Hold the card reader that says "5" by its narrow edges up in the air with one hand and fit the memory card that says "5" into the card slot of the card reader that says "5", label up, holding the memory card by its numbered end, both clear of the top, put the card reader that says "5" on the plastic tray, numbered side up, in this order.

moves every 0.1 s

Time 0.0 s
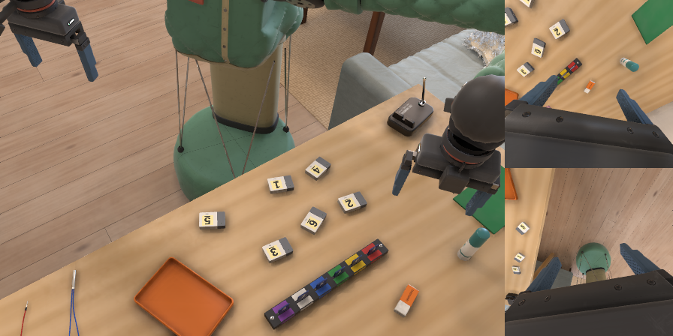C553 R415636407500600500405500532110e317599484 L579657350500600500595500468110e653629449

R499499501500500500468 L499498501500500500460
R502501500 L498499501500499500460
R507505497501499500500 L495501499499497500460
R516511491502497500500 L489505496498494500460
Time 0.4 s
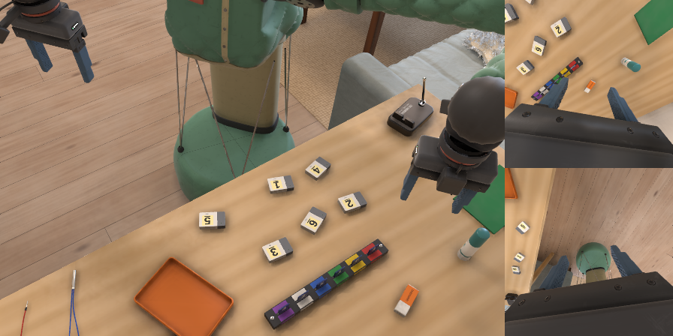C553 R417638405500600501405499531078e318599482 L577657349500600499596500471064e653628449

R526519485503495499500 L482509493497490499460
R534526480504494499500e527510460 L476512490495486499500
R541531476504493499500e534512454 L472514489495484500500
R544532475504492499500e538516452 L471515489495483500500
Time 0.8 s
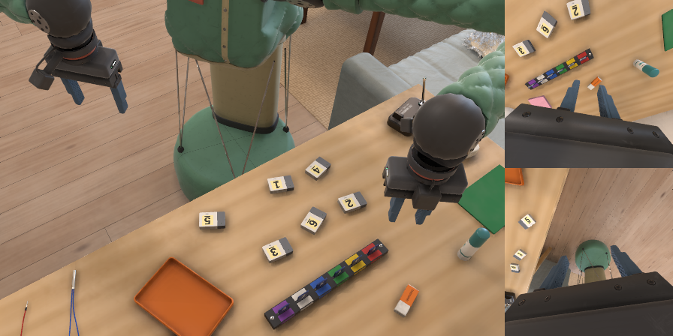C553 R434650395500600508402499522078e328603467 L567664344502600493600498492034e649625444

R543532475504492499500e540517454 L471514489494483499500
R543532475504493499500 L471514489494483499500
R543532476504493499500 L471514489494483500500e482498476
R545533475504492499500 L470515489494483500500e480497475
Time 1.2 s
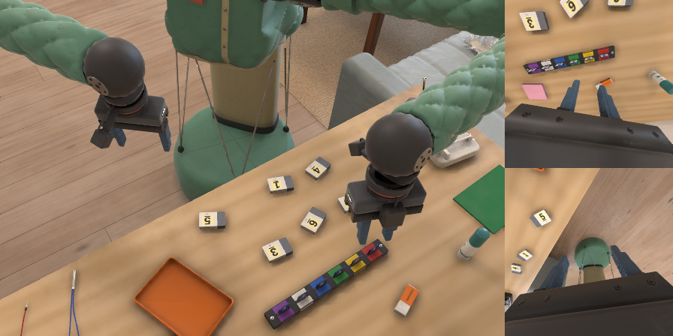C553 R453665384500599515401498510078e346610449 L554671338506599486598497519034e643621435

R543532474504492499500 L472516489495484500500
R543532475504493499500 L472514489494483500500
R542531476504493499500e551526467 L472514489494483500500
R540532477504493499500e552526470 L473516490495485499500
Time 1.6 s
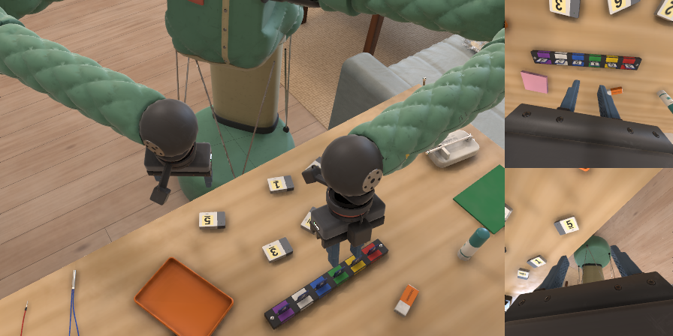C553 R472680372499597523400499499078e366620434 L542679333511597481590498543034e634618426

R533532480503494499500e545527476 L478518492496487499500
R524530486502496499500e534525483 L484520495497490500500
R513527493500498500500 L490520497498495500500
R505519497499499500500 L495516500498498500500
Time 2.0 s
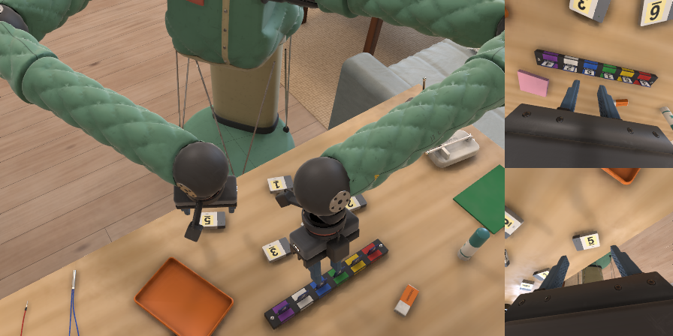C553 R481694367498597526400500493078e379628427 L536689330514597479584499554034e627617420

R502511500 L497510501
R500505501 L500505502
R499501501
hold
L499498501
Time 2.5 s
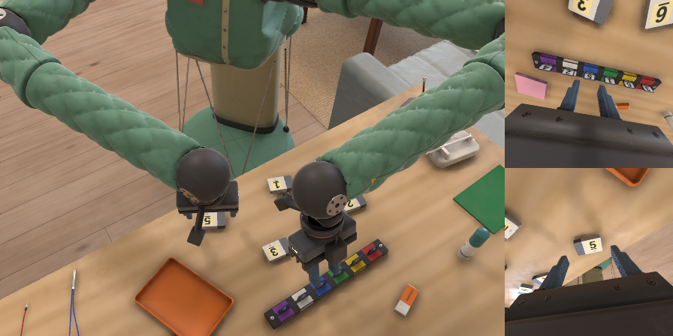C553 R482696366498597525400500493078e380630426 L536691330514596478584500554034e627618419

hold
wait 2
R499497502 L499496502
hold
R499497502
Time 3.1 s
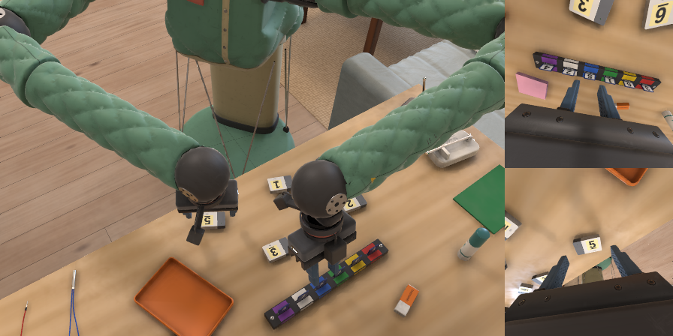C553 R481696367498597525400500493078e380630427 L536690330514596478584500554034e627618419

hold
hold
R500503502 L500502501500499500500
R500508504 L500506500
R500511505 L501509499e493502493
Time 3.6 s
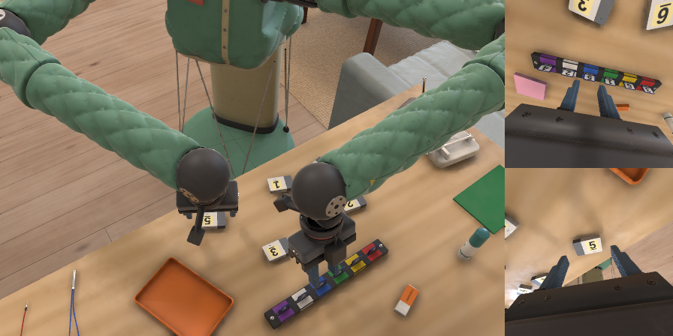C553 R481697367498597525400500493078e379631427 L536692330514596478584500555034e627619419

R499513505 L501510499
R499512505 L501508499500499500500
R499510504 L501507500
R500507503500501500500 L500504500500500500500
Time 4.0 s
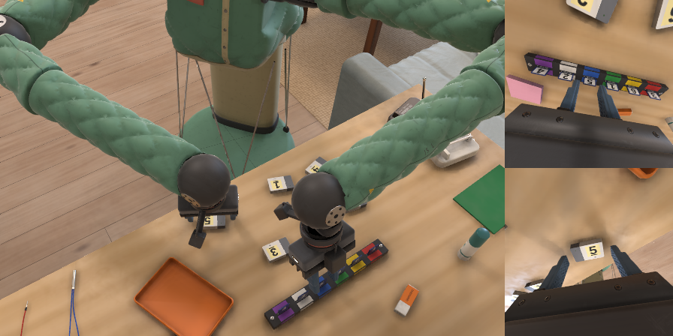C553 R481703369498597525400500493078e379634426 L537697329515597478583500556034e627620418

R500504503 L500502500
R499501502
R499499501 L500499501
R500498501500500500460 L500498501500500500466
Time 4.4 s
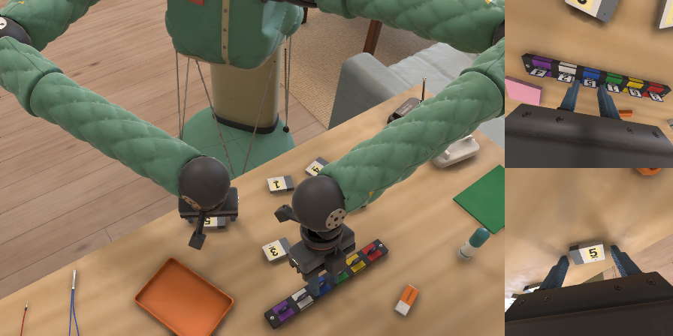C553 R481705369498597526400500494078e378635426 L537698329514597478583500555034e627620418

R500498501500500500460
R499499501500500500460 L499498501
R499499501500500500460
R499499501500500500490
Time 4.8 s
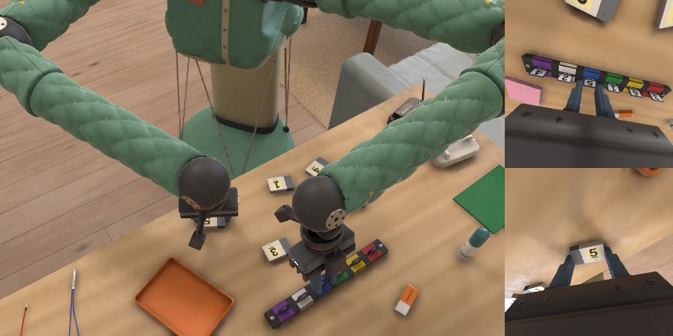C553 R481705369498597526400500494054e378635426 L537698329514597479583500555023e627620418

R500499501500500500490
R500499501500500500490
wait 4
R499495502 L500496502
R499490502 L500493502
R499481501 L499487501
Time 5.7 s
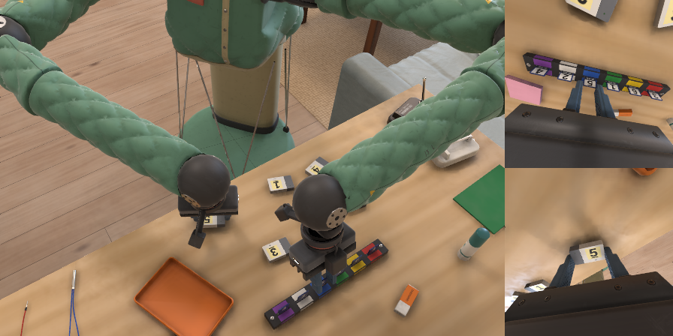C553 R481702369498597526400500494054e378634427 L537697329514597479583500555023e627620418

R499474500500501500500 L499482502
R498469498500504500500e505488500 L497478503501499502500e496494498
R497470495500508499500e504489500 L493477503502497505500
R495471491500512499500 L487477504504494510500
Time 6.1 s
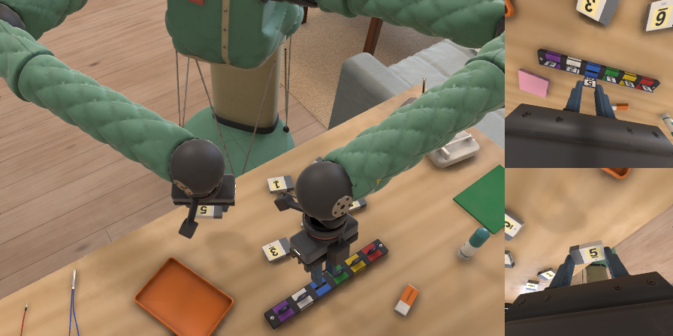C553 R481690367501597526400500503054e378628428 L535688330510598481581503558023e627617419

R494474489500515500500 L481478506506491515500
R493476486500517500500 L477478507508489519500
R493476486500518500500 L474478508509488521500
R492476486500518500500 L473477508509487522500e500507498
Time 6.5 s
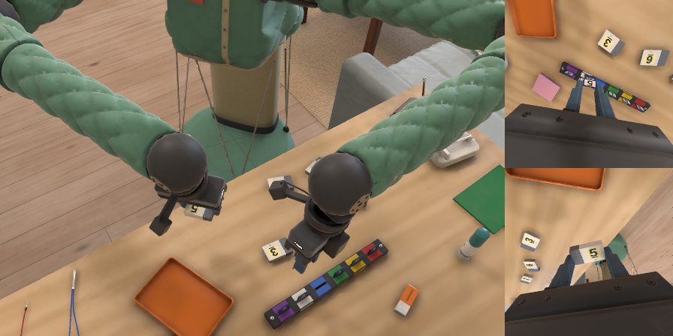C553 R478680360507596525404500528054e377624429 L525679332484598492567517572023e628619420

R493475486499518500500 L472476509509486523500e501507499
R493476486499518500500 L473476508509487522500e502507500
R493476486500518500500 L473476507509487522500
R493476485500518500500 L472475507510487523500
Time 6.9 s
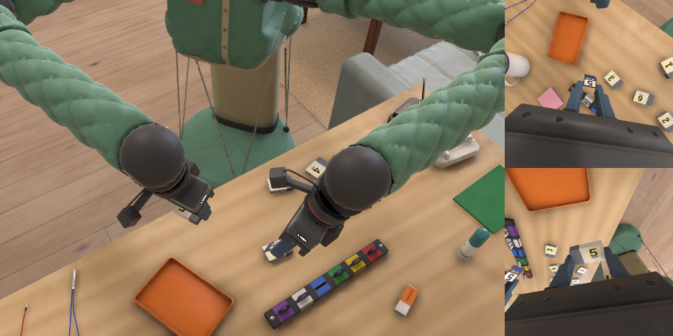C553 R475670354514597522415500553054e376618430 L513669335454589499544524586023e631621422

R493477485500518500500 L473476507510487523500
R493476485499518500500e508491499 L474475506509487523500
R492476486499518500500e507490500 L473474506509486523500
R492476486500518500500e509493499 L474474506509487522500
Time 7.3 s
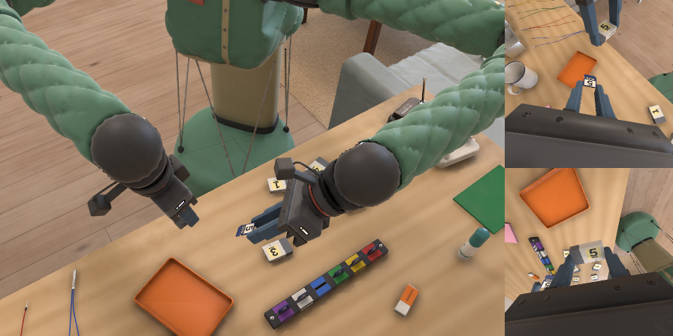C553 R472660347519597517433500574054e376613432 L501659337427569498517521596023e634626424

R492476485500518500500e510493499 L474474506509487523500
R493476485499518500500 L474474506509487523500
R493476485499518500500 L475474505509486522500
R492477486500517500500 L476476504508488520500e500509498
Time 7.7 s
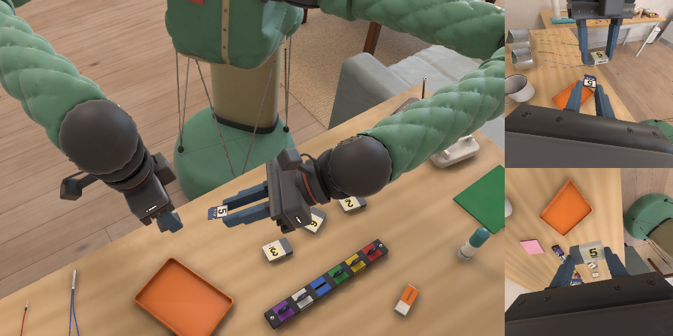C553 R469650339523597511456500590054e377607433 L491648338410543489493510599023e637630426

R492477486500518499500 L477478503507489519500
R493479487500516499500 L476483502505492514500
R493481488499514500500 L477489501503495509500e490512487
R495486492499510500500 L479493499502497505500
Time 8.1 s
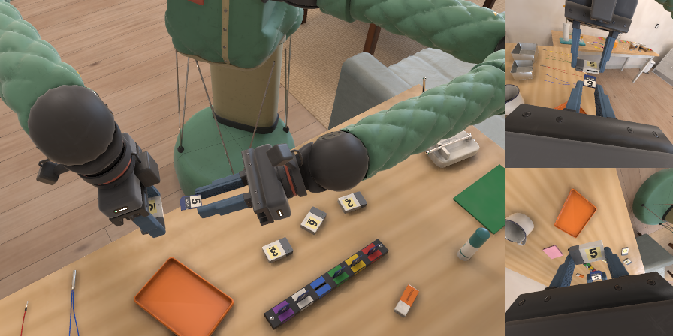C553 R466642333525597505477500597054e379603434 L481642338405527482481500598023e635633424

R497492496500506500500 L483497498
R498496500 L487497500
L492498501
R499498502 L496498501
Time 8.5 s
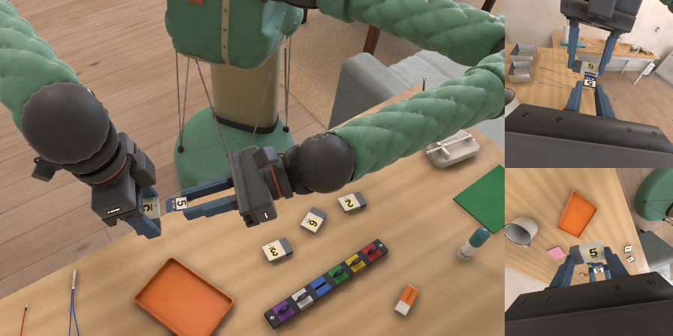C553 R466641332526597505481500598054e379602434 L476642337405526482481500598023e632632420

hold
hold
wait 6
L498498502
L497498502499499499500
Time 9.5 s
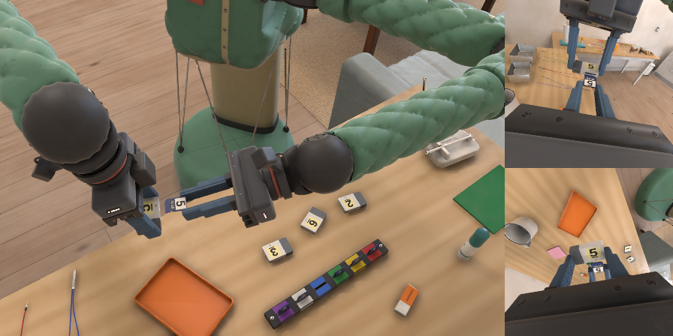C553 R466641332526597505480500598054e379602434 L476642337405526482481500598023e632632420

L496499501
L494499501
L494498501
L495498501
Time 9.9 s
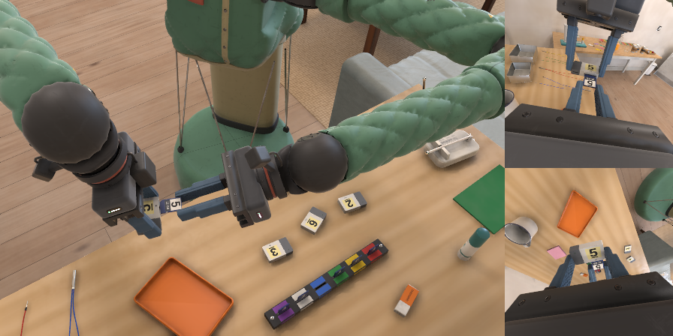C553 R466641332526597505480500598054e379602434 L474642337406527481480501598023e630631419

L497498501
L497498501
hold
hold
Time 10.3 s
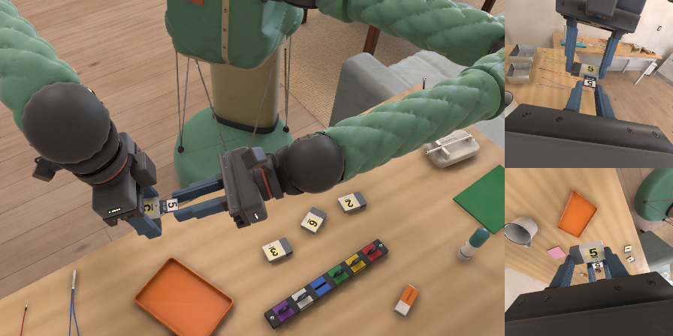C553 R466641332526597505480500598054e379602434 L473642337406526481480501598023e630631418

hold
L498498502
L496498501500500499500
L493498500
L491498500
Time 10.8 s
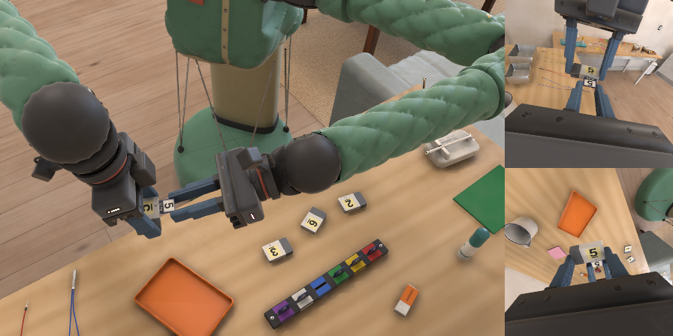C553 R466641332526597505480500598054e379602434 L471642336406527481480501598023e629630418

L491498500
L491498501
R500498502 L492498501
L493498501
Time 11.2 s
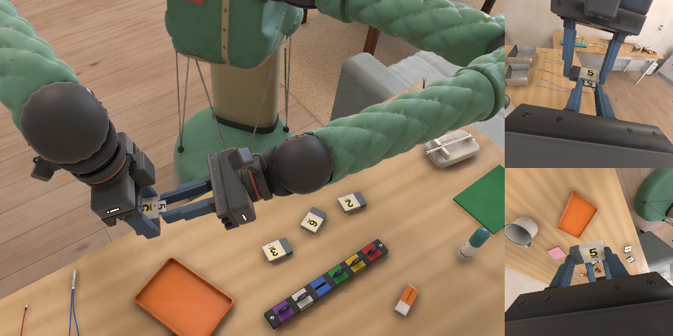C553 R465641332525597505480500598054e379601434 L469642336406527481480501598023e627629416

hold
hold
L499499502
L501499502
L501499502
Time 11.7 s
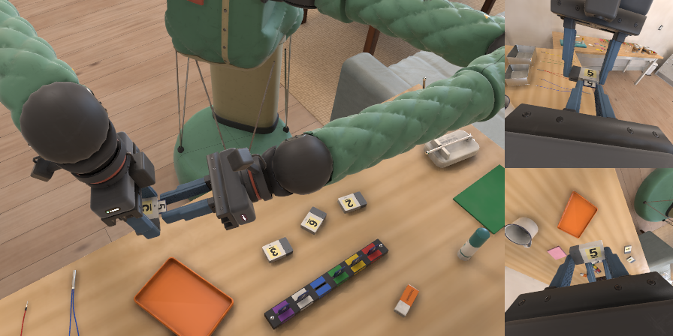C553 R466641332525597505480500598054e379602434 L469642336406527481480501598023e627629416

L501498502
hold
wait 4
L500498503
hold
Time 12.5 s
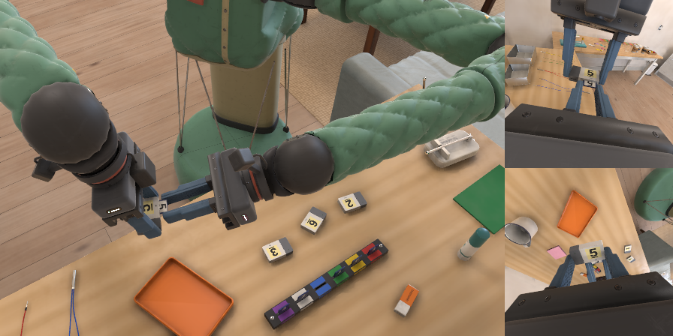C553 R466641332526596505480500598054e379602434 L469642336406527480480501598023e627629416

hold
R499498501 L500498502
hold
L500499502500500500515
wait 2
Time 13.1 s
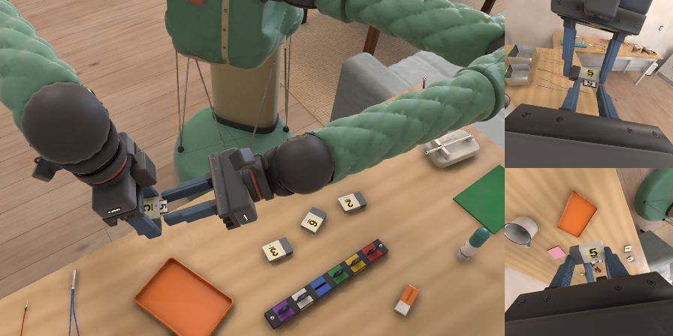C553 R466641332526597505480500598054e379602434 L469643336406527480480501598038e627630416

hold
L501498502
L503498503
L507497506
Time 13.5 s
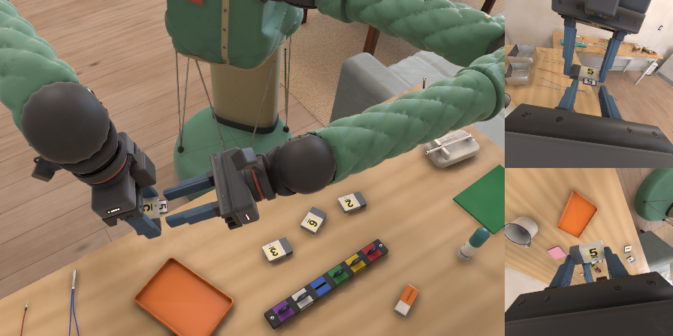C553 R466641332526597505480500598054e379602434 L470643336406527480480501598038e628630417

L511496510
R500501502500499500500 L513495517
R500506501500497500500 L514494526
R501516499500492500500 L513492535e516500517
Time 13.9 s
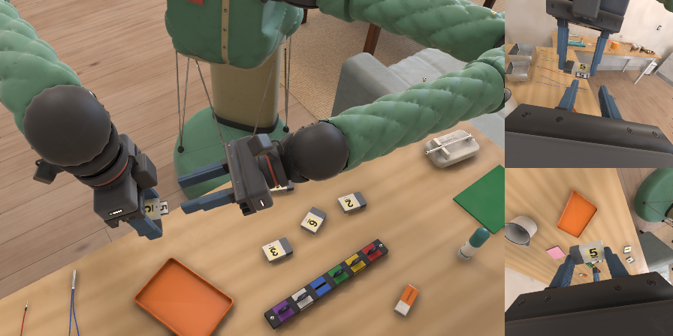C553 R466643332525597506478500598054e380603434 L476641343406527480480501598038e634631423

R503527496500487500500 L511491539e517498519
R504537495500483500500 L509491539e516501518
R505545494499479500500 L508492536e514502516
R504547493499478501500 L506494528
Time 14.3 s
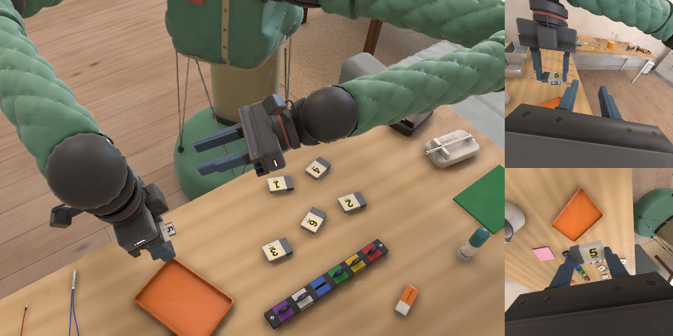C553 R468658330523597512455500589054e384613429 L481638359406527480480501598038e642629432

R505549493500477501500 L503495520
R505548493500478500500 L501497511
R504547494499479500500
R503545494499482500500
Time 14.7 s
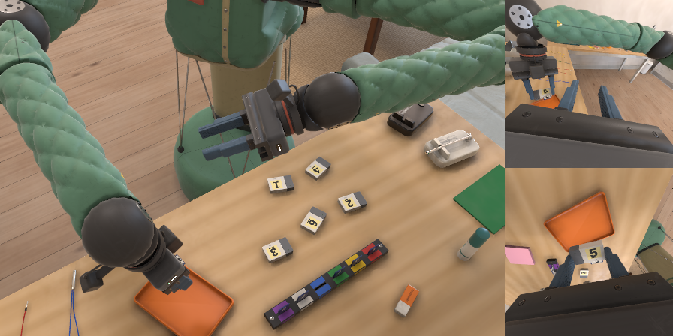C553 R470681326518597519428500569054e392627424 L482638364406527480480500598038e644629435

R504543495499486500500e528530490
R503540496499491500500e526526491
R502533497
R501523498500499500500 L499498502
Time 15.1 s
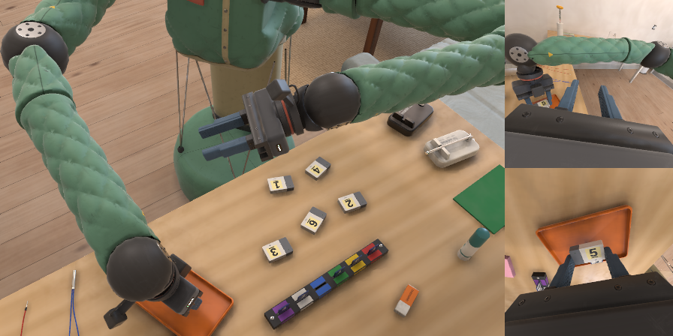C553 R472698323515597521419500558054e398636421 L482637364406527480480500598038e644630435

R500516500
R500509501
R500503501
R500500502
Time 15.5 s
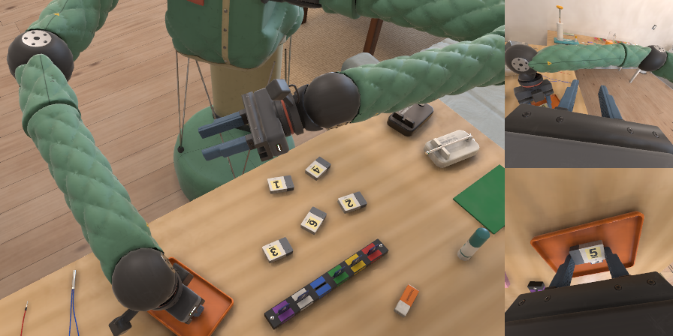C553 R472704323515597521418500558054e399639421 L482637364406527480480501598038e644630435

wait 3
L499498502
hold
L498498502
hold
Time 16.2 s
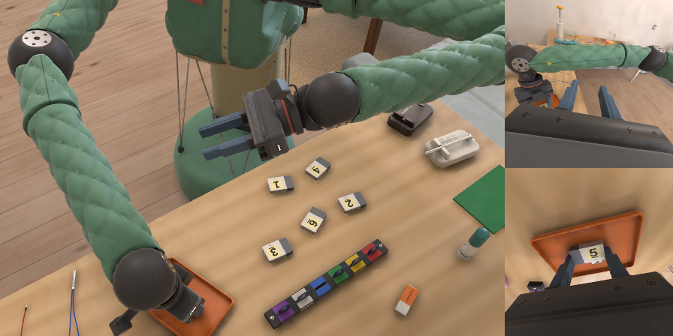C553 R472704323515597521418500558054e399639421 L482637364406527480480501598038e644630435

hold
hold
R499499501499500500513
hold
hold
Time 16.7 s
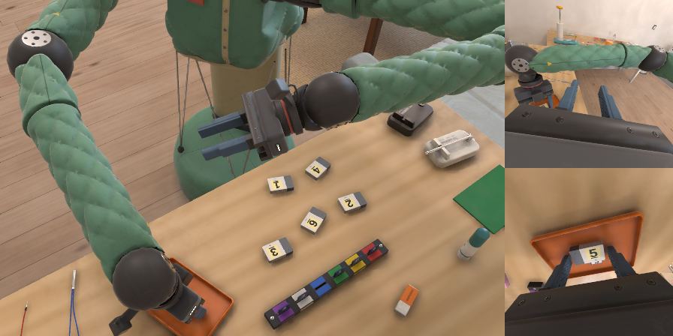C553 R472704323515597521418500558067e399639421 L481637364406527480480501598038e644629435

R500498502500500500500
R500496502
R500494501
R499488501
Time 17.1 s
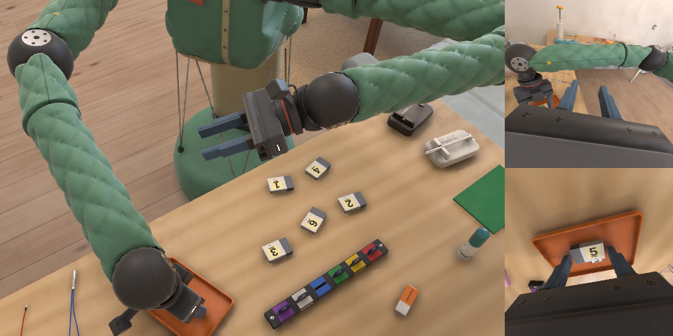C553 R472702323515597521418500558067e399638421 L481637364406527480480501598038e644629435

R498480501
R497472500
R497465498
R497462497
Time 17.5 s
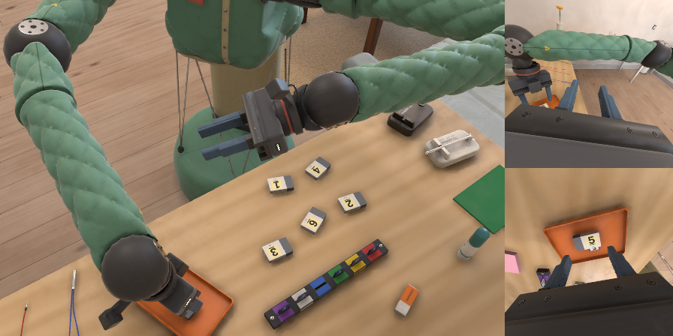C553 R471690322515597521418500558067e399633421 L481637364406527480480501598038e644629435

R497463497
R497471499
R497480500 L499498502
R498489500
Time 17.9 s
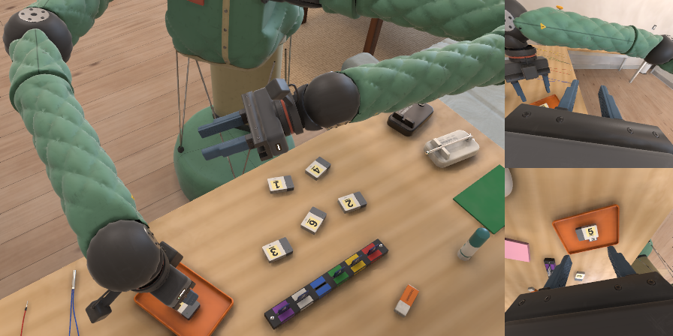C553 R470680320515597521418500558067e401628422 L481637364406527480480501598038e644629435

hold
R499498502
R499498502
hold
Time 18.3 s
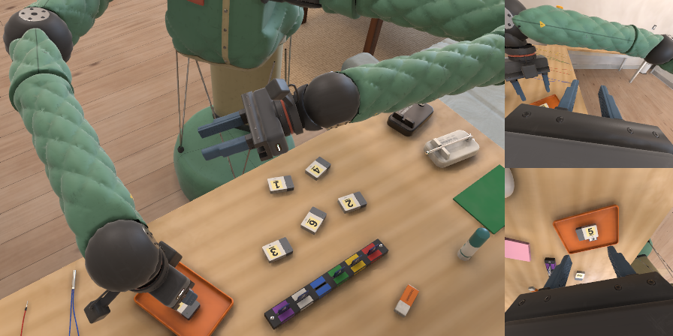C553 R470679320515597521418500558067e402627422 L481637364406527480480501598038e644629435

hold
hold
hold
hold
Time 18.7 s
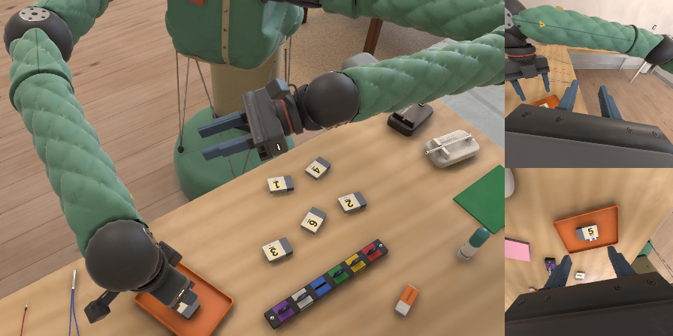C553 R470679320515597521418500558067e402627422 L481637364406527480480501598038e644629435

hold
hold
hold
hold
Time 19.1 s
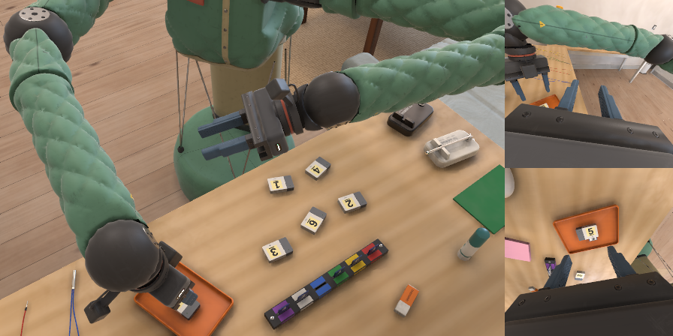C553 R470679320515597521418500558067e402627422 L481637364406527480480501598038e644629435

done
